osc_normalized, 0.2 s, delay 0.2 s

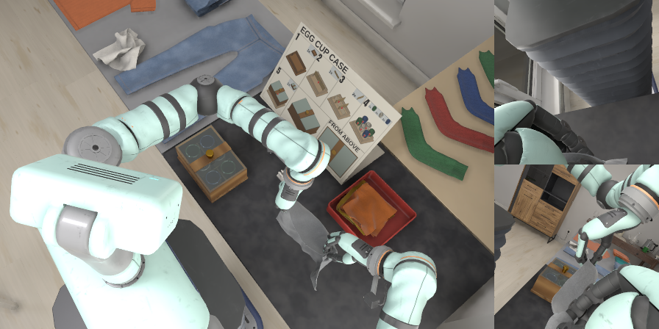R 371 -144 282, -31 24 -92, 6 97 23, 0, tips 16 36 103, 17 49 105, 3 47 104. L 371 29 282, 30 30 -91, 75 52 42, 0, tips 13 -37 103, 18 -45 104, 3 -46 105. Base. Camera 87 -229 1228, 24 36 -90, 82 -57 0

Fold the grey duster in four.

[-0.054, -0.010, -0.063, 0.000, 0.000, 0.000, 1.00, 0.000, 0.000, 0.000, 0.000, 0.000, 0.000, 0.000, 0.000, 0.000, -0.065, -0.004, -0.068, 0.000, 0.000, 0.000, 1.00, 0.000, 0.000, 0.000, 0.000, 0.000, 0.000, 0.000, 0.000, 0.000, 0.000, 0.000, 0.000]
